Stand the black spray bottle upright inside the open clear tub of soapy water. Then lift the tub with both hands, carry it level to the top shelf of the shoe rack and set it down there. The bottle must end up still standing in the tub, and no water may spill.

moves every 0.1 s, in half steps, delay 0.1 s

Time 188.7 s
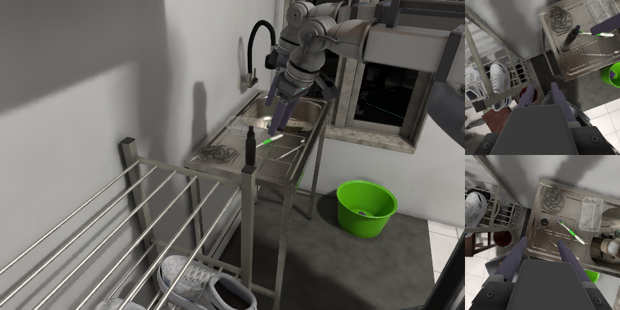C533 R530598471473596506523500597064e567539452 L530597422476595520564500577036e564539393

R501556498e498546499 L501556498e497546501
R501558498e498548499 L501558498e497548501
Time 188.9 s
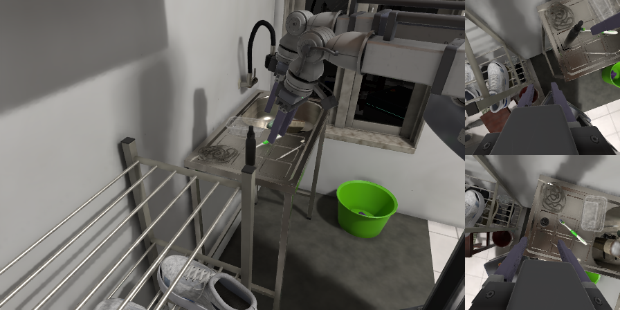C533 R530604472473596506523500597064e567544452 L530604422476595520564500577036e564544393

R499556497e498548499 L501556498e497548501
R499556497e498546499 L501556498e497546501
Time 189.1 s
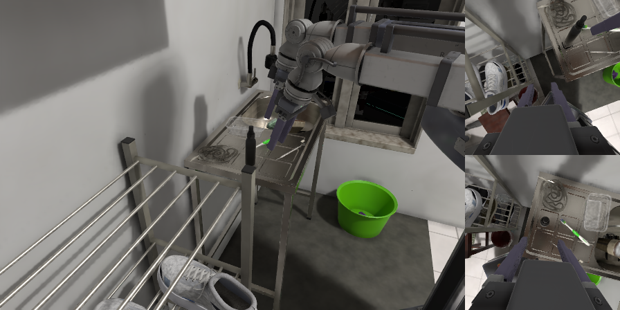C533 R530609472473596506523500597064e567549452 L530609422476595520564500577036e564549393

R501554498e500548500 L501556498e500548500
R501556498e500548500 L501556498e497548501
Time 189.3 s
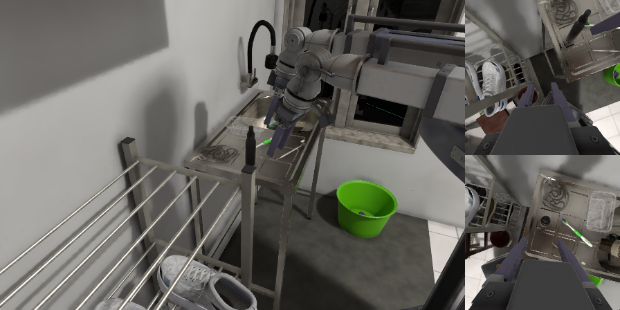C533 R530614471473596506523500597064e567554452 L530614422476595520564500577036e564554393

R501558498e498548499 L499558497e497548501
R501558498e498548499 L499558497e497548501
